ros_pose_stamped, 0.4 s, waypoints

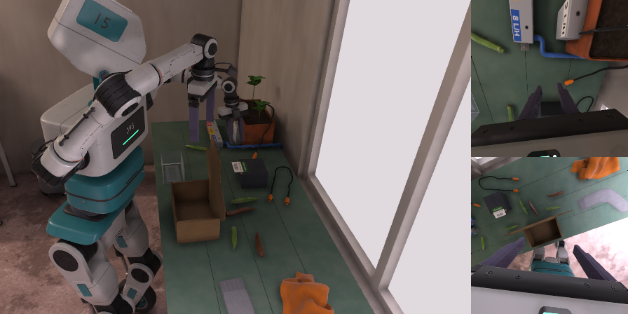R 367 63 431, 0 0 -100, 0 -100 0, 128. L 349 575 101, 20 -8 -98, 76 64 11, 40. Base. Camera 750 -995 1052, -21 81 -54, 96 28 6
right_pose: {position: {x: 0.3667, y: 0.0634, z: 0.4307}, orientation: {x: -1.000, y: 0.000, z: -0.001, w: 0.000}}
right_gripper: {position: 0.1280}
left_pose: {position: {x: 0.3494, y: 0.5747, z: 0.1011}, orientation: {x: 0.422, y: 0.900, z: 0.007, w: 0.110}}
left_gripper: {position: 0.0401}
base: {forward: 0.0000, left: 0.0000, turn_left: 0.000}

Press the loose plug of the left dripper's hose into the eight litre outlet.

right_pose: {position: {x: 0.3669, y: 0.0634, z: 0.4306}, orientation: {x: -1.000, y: 0.000, z: 0.000, w: 0.001}}
left_pose: {position: {x: 0.4115, y: 0.5705, z: 0.0934}, orientation: {x: 0.689, y: 0.725, z: 0.013, w: 0.017}}
